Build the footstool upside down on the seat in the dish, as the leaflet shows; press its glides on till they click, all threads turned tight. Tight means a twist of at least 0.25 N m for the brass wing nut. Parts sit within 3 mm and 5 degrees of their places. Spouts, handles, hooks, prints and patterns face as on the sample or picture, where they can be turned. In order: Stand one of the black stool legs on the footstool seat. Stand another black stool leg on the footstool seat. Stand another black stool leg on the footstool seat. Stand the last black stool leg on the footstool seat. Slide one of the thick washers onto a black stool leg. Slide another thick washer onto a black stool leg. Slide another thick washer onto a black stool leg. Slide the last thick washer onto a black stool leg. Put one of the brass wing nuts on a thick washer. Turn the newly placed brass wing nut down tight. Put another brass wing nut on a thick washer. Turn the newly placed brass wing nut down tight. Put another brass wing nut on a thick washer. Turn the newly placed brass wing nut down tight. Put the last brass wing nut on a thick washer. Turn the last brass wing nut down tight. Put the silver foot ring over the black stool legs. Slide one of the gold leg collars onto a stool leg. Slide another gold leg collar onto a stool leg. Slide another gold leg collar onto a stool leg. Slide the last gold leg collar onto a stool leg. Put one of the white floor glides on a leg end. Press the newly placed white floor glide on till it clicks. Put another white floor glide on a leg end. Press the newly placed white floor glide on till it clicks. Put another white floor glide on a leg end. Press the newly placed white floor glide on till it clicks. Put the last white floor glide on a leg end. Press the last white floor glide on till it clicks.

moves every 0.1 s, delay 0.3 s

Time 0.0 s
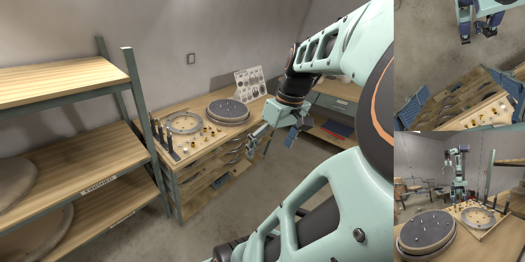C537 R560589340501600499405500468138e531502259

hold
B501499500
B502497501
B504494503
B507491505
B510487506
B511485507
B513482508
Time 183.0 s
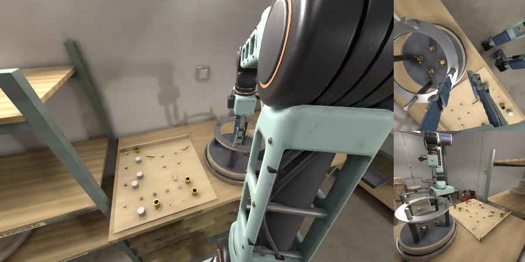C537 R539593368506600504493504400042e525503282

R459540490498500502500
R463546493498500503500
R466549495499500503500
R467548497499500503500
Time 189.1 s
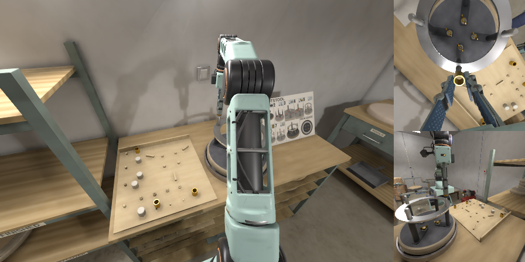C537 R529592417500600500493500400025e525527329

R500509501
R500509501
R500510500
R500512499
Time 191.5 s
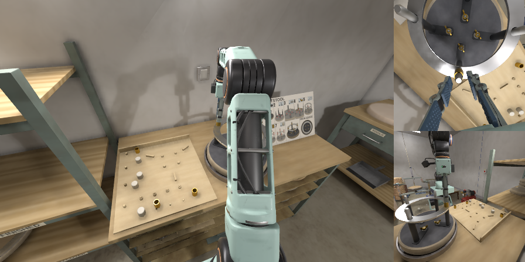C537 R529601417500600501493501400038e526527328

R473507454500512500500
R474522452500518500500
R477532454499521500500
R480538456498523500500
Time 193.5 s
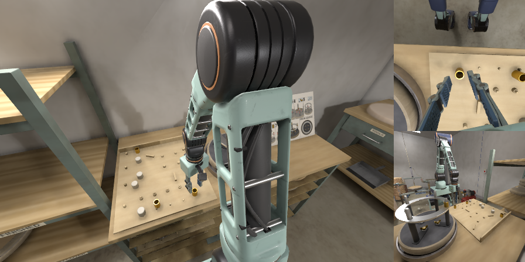C537 R499648346500600500420500441042e513507295

R499516502
R499519501
R500517500
R500513500
R500509500
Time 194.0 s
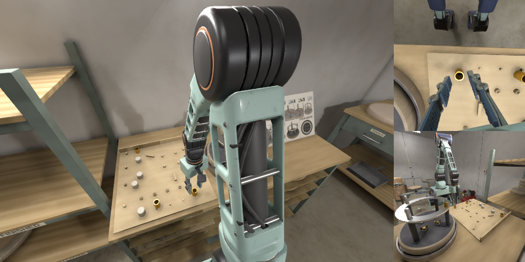C537 R498650347500600500419500441042e512509299

hold
hold
hold
R500500500500500500460
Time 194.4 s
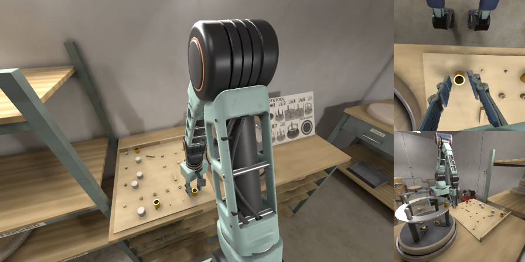C537 R498657347500600500419500441042e510511304

R500500500500500500460
R500500500500500500460
hold
hold
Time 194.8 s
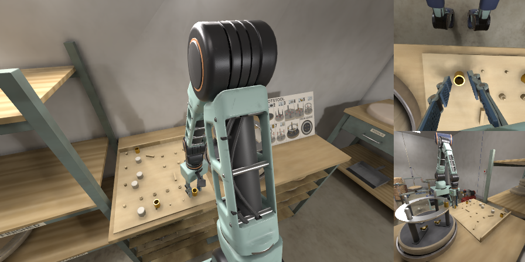C537 R498658347500600500419500441041e510511304

hold
hold
hold
hold
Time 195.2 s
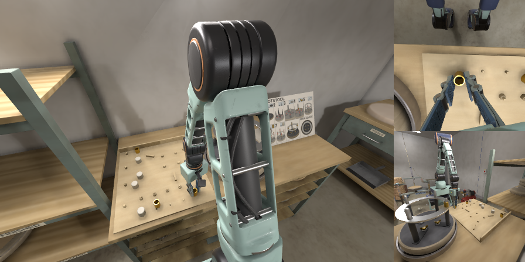C537 R498658347500600500419500441025e510511304

hold
R501490501
R502477502
R507464506
R513455510
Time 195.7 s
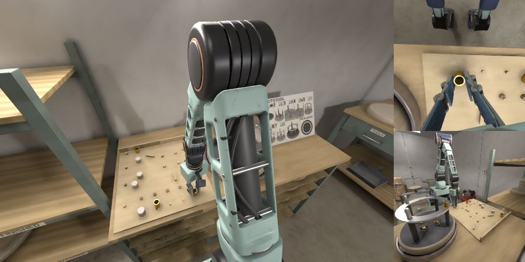C537 R498658347500600500419500441025e510511304

R520450512
R525448514
R528448515
R530449516
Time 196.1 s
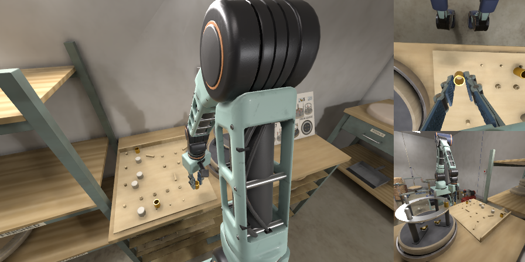C537 R500646349500600500419500441025e515506293

R531452517
R533454519
R536456521
R537459522
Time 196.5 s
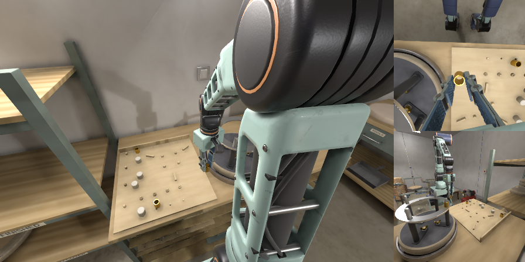C537 R513620355500600500419500441025e521503281

R537465524500499499500
R535472524
R530482521
R524489518
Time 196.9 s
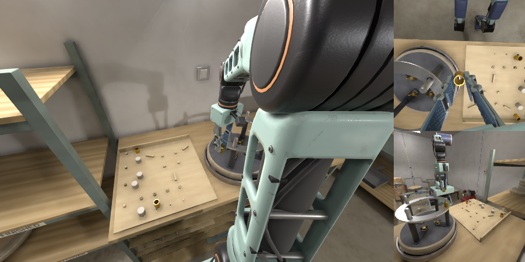C537 R528601364500600500419500441025e523503280

R516497513
R509501508
R504502503
hold
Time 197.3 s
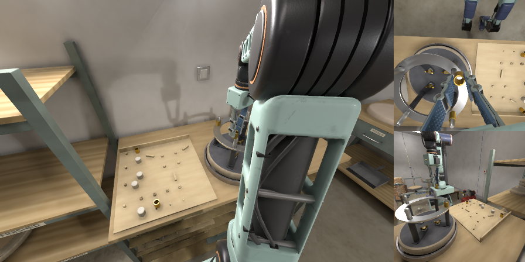C537 R541592373500600499420500441025e525505288

hold
hold
R499504501
R499507502499501501500
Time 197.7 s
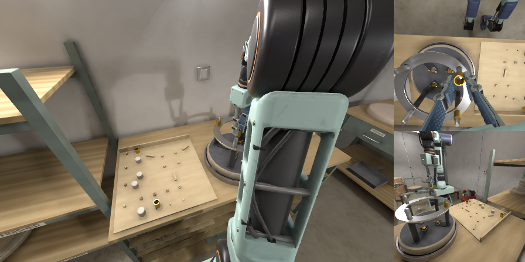C537 R544592375501600500420500441025e525505290

R499509502
R500509501500500500500
R500509500
R500509500
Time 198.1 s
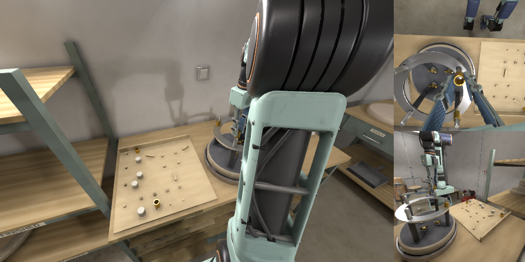C537 R543593375500600500419500441025e525505292

R500513500
R500515500
R500517500
R500518500
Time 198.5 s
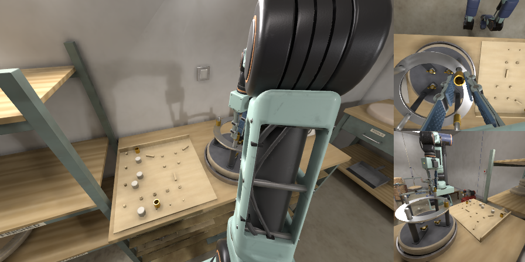C537 R544598376500600499419500441025e525506293

R500515500
R500510500
R500506500
R500504500
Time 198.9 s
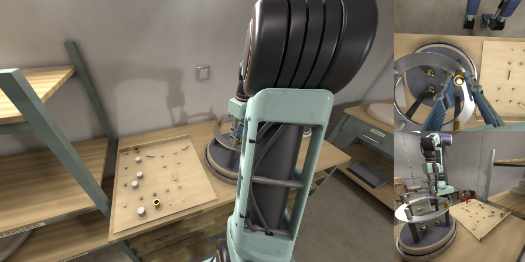C537 R544604376500600499419500441025e525507295

hold
hold
R500502500500500500513
hold
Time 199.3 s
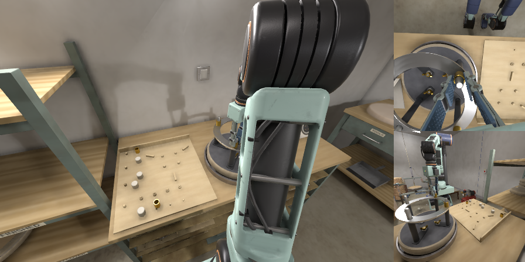C537 R544608376500600499419500441025e525507296

hold
hold
R500493500
R500483500
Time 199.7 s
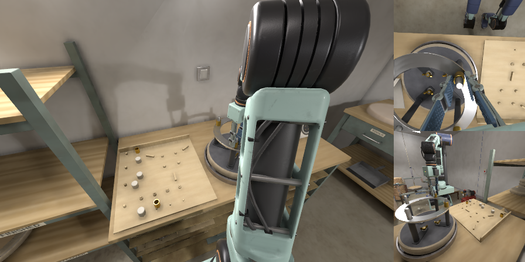C537 R544609376500600500419500441034e525507296

R498474499
R495470497
R486472491500500500504
R473480484
